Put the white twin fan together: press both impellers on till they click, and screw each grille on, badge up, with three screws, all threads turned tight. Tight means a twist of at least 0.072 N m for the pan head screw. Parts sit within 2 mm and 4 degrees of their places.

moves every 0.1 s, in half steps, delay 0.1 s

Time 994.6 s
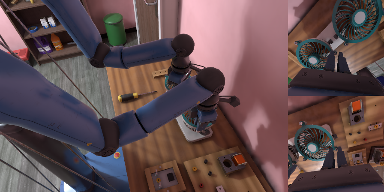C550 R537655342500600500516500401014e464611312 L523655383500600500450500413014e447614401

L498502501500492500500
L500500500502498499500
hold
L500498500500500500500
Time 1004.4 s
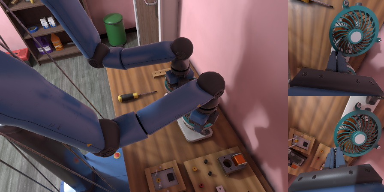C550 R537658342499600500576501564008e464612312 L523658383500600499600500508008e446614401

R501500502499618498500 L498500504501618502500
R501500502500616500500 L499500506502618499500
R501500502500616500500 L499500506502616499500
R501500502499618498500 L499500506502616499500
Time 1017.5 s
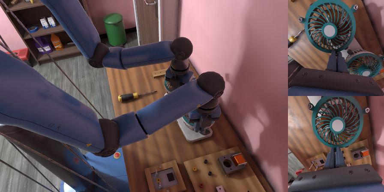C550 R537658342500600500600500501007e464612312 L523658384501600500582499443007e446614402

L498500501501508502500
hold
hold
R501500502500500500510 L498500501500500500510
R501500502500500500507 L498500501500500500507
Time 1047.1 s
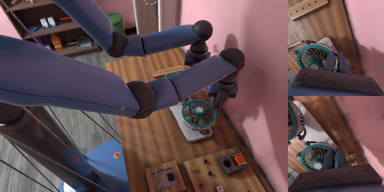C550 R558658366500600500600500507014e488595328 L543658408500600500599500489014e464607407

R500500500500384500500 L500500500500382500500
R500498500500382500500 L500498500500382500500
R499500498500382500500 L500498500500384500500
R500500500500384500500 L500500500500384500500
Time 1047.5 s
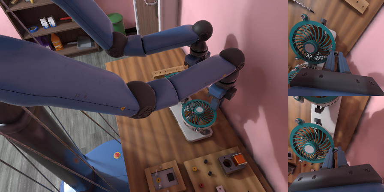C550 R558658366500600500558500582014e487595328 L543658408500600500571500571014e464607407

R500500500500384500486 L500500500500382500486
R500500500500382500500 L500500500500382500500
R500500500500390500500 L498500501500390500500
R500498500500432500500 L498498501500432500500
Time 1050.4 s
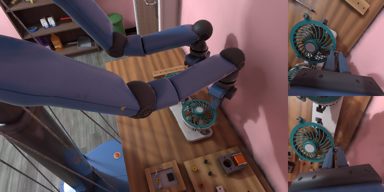C550 R558657366500600500568500573014e488595328 L543658408500600500580500560014e464607407

R499478498500442500500 L494480502500442500500
R496474501500424500500 L489476502500426500500
R494472502500410500500 L487472502500412500500
R488476503500402500500 L482474502500402500500
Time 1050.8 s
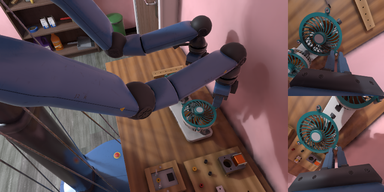C550 R557652366500600500520500598014e487595328 L541652408500600500537500593014e463608407

R481480504500398500500 L481480504500396500500
R473486504500396500500 L476486504500396500500
R467494505500396500500 L470490506500396500500
R464498508500396500500 L467496505500396500500
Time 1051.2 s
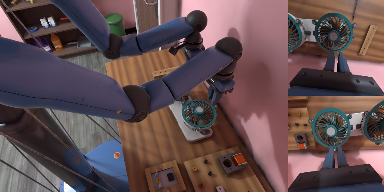C550 R552649367500600500444500583014e483599327 L536649409500600500460500591014e458610408

R462498509498394501500 L466500506500394500500
R462498509498394501500 L466502506500396500500
R461500507500394500500 L466502506500396500500
R461502507500396500500 L466506506500396500500
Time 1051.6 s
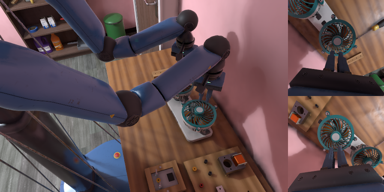C550 R543649369500600500401500517014e477603326 L528649411500600500406500535014e451613408

R461500507500396500500 L466508506500394500500
R462500509500396500500 L467510505498394501500
R462500509500396500500 L467512505498396501500
R464500508500396500500 L467512505500398500500
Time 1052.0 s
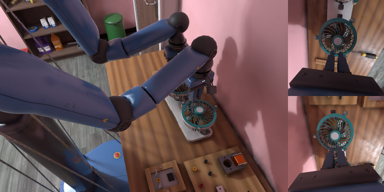C550 R535649371500600500419500441014e471606325 L521651412500600500410500456014e444615408

R466502506498396501500 L467512505500400500500
R470506506498396501500 L470512506500406500500
R475514505500398500500 L475510505500416500500
R482518502500406500500 L481508504501434502500
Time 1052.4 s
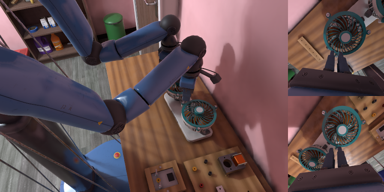C550 R528651372500600500485500401014e466608324 L514654413500600500461500408014e437616408

R489518502500416500500 L487506502501454502500
R494518502501434502500 L491502501500472500500
R497516499501454502500 L496500501500486500500
R500510500500472500500 L497500499500494500500
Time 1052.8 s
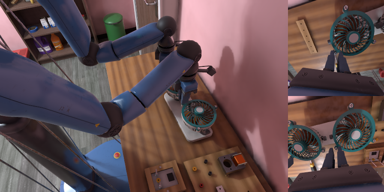C550 R526654372500600500536500407014e465609323 L512655414500600500485500401014e435616408

R500504500500486500500
R500500500500494500500 L500500500
hold
hold
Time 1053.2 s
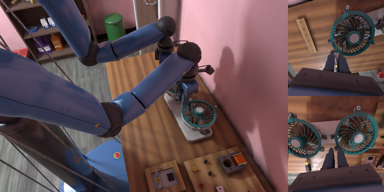C550 R527655372500600500542500409014e465609323 L512655414500600500485500401014e435616408

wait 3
R500504500 L498506501
R501510497 L498512501
R501512497 L498512501
R500510500502500499486 L500510500500500500486
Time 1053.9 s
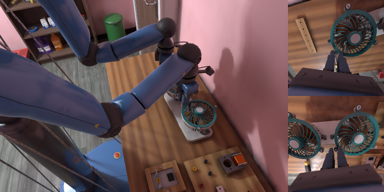C550 R527657372500600500542500409014e465609323 L512657414500600500485500401014e435617408

R500506500 L500506500
hold
hold
hold
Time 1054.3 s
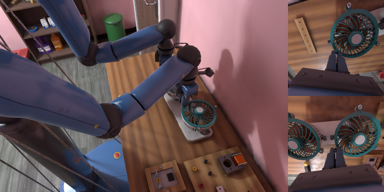C550 R527658372500600501542500409007e464609323 L512658414500600500485500401008e434617408

hold
R499500498498508501500 L500500500500508500500
R499500498498550501500 L500500500500550500500
R500500500500594500500 L500500500500594500500
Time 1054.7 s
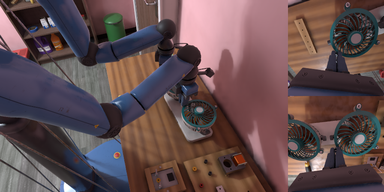C550 R527658372500600500527500404007e464609323 L512658414500600500469500405008e434617408

R500500500500612500500 L500500500500614500500
R500500500500616500500 L500500500500616500500
R500500500500618500500 L499500498500616500500
R500500500500618500500 L499500498500618500500
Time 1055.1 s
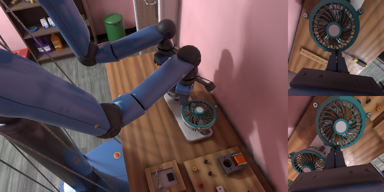C550 R527658372500600500443500418007e464609323 L512658414500600501407500463008e434617408

R500500500500616500500 L499500498500618500500
R500500500500616500500 L499500498498616501500
R500500500500616500500 L499500498498616501500
R501500502500616500500 L499500498500616500500
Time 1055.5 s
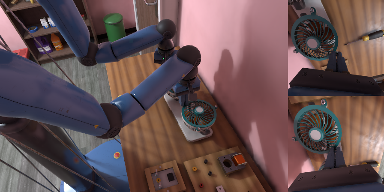C550 R527658372500600500400500493007e464609323 L512658414500600500413500549008e434617408

R501500502500618500500 L499500498500616500500
R501500502500618500500 L497500499500618500500
R501500502500616500500 L497500499501618502500
R501500502502616499500 L497500499501616502500
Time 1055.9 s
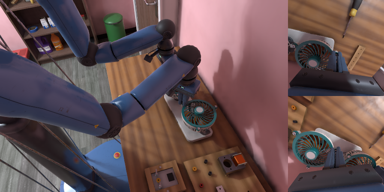C550 R526658372500600500432500573007e464609323 L512658414501600500484500599008e434617408

R503500501502618499500 L497500499499616503500
R503500501500618500500 L497500499501618502500
R503500501500618500500 L497500499501618502500
R502500499499616498500 L497500499501616502500
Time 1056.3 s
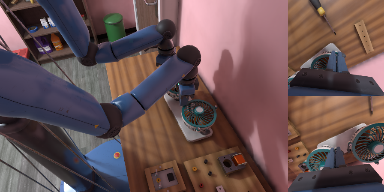C550 R526658372499600500515500599007e464609323 L512658414501600500567499574008e434617408

R502500499499616498500 L498500501501618502500
R502500499500618500500 L498500501500618500500
R502500499500618500500 L498500501500616500500
R502500499499618498500 L498500501501616502500
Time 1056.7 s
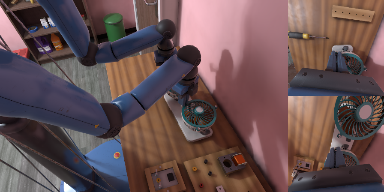C550 R526658372500600500587500550007e464609323 L512658414501600500600499494008e434617408

R502500499499616498500 L498500501501616502500
R502500499500616500500 L498500501500616500500
R502500499500618500500 L498500501500618500500
R501500497500610500510 L500500500500610500510
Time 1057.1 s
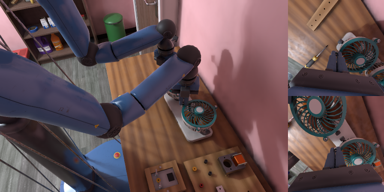C550 R527658372500600500593500463007e464609323 L512658414500600500557500418008e434617408

R501500497500566500507 L500500500500566500506
R499500498499522498500 L500498500500522500500
hold
R500500500500500500500 L500500500
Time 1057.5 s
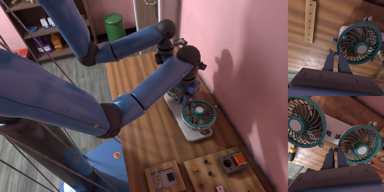C550 R527658372501600500578499437014e464609323 L512658414500600500531500405018e434617408

hold
hold
hold
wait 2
R500498500500450500500 L500498500500450500500
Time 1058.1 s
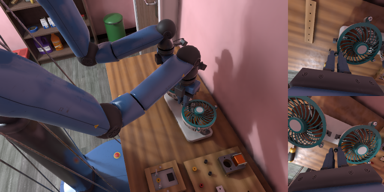C550 R527658372500600500578500438014e464609323 L512658414500600500531500405014e434617408

R500500500500400500500 L500498500500402500500
R500500500500386500500 L500500500500386500500
R500500500500384500500 L499500498500384500500
R500498500500382500500 L499500498500382500500
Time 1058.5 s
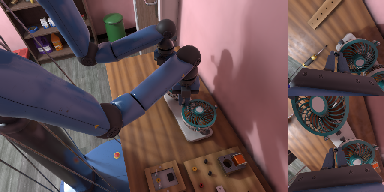C550 R527658372500600500599500514014e464609323 L512658414500600500590500457014e434617408

R500498500500382500500 L500500500500382500500
R500500500500382500500 L500500500500382500500
R499500498500384500500 L500498500500384500500
R499500498500384500500 L500498500500384500500
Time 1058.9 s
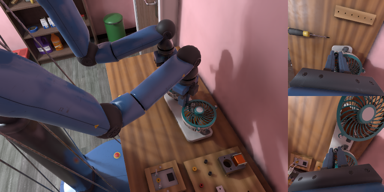C550 R527658372500600500551500586014e464609323 L512658414500600500590499544014e434617408

R500500500500382500500 L500500500500382500500
R500500500499382498500 L500500500498382501500
R500498500499384498500 L500500500498384501500
R498500501500384500500 L498500501500384500500
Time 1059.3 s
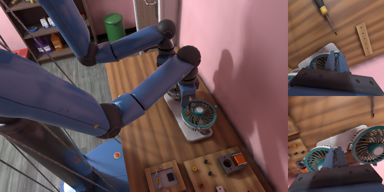C550 R527658372501600500464500593014e464609323 L512658414500600500522500598014e434617408

R498500501498384501500 L498500501500384500500
R500500500498384501500 L500498500500384500500
R500498500500382500500 L500498500500382500500
R500498500500382500500 L499500498500382500500
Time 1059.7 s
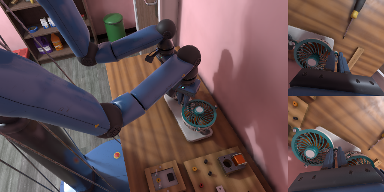C550 R527658372500600500405500530014e464609323 L512658414500600500437500578014e434617408

R500500500500384500500 L499500498500384500500
R500500500500384500500 L500500500500384500500
R500500500500382500500 L500500500500382500500
R500498500500382500500 L500500500500382500500
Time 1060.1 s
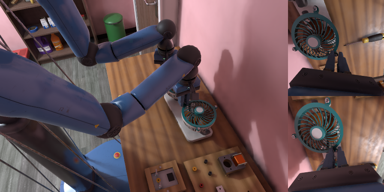C550 R527658372500600500417500444014e464609323 L512658414500600500400500500014e434617408

R500498500500384500500 L500498500500384500500
R500500500500384500500 L500498500500384500500
R499500498500382500486 L500500500500382500486
R500500500502382499500 L500500500500382500500
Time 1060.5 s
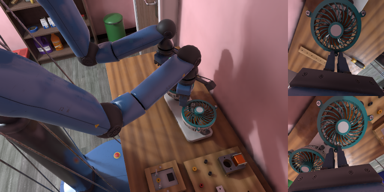C550 R527658372500600500491500400014e464609323 L512658414500600500438500422014e434617408

R500500500502392499500 L500500500500392500500
R499498498500434500500 L500498500500432500500
R499498498500486500500 L500500500502484499500
R499500498500546500500 L500500500502546499500
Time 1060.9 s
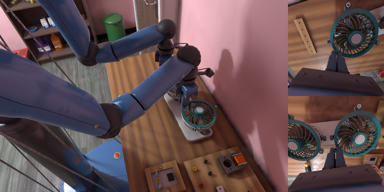C550 R527658372500600501540500408007e464609323 L512658414500600500483500401008e434617408

R500500500500594500500 L500500500500596500500
R500500500498612501500 L500500500500614500500
R500500500498616501500 L500500500500616500500
R500500500500618500500 L500500500500616500500
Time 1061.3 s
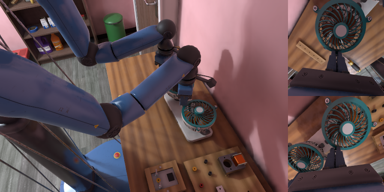C550 R527658372500600500463500407007e464609323 L512658414500600500418500443008e434617408

R500500500500618500500 L500500500500616500500
R500500500500616500500 L499500498500618500500
R500500500502616499500 L499500498500618500500
R500500500502616499500 L499500498500616500500
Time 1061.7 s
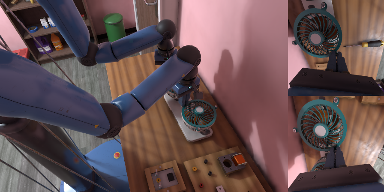C550 R527658372500600500404500471007e464609323 L512658414501600500404500529008e434617408

R501500502500618500500 L499500498500616500500
R501500502500618500500 L497500499501618502500
R501500502502616499500 L497500499499618503500
R501500502502616499500 L497500499499616503500
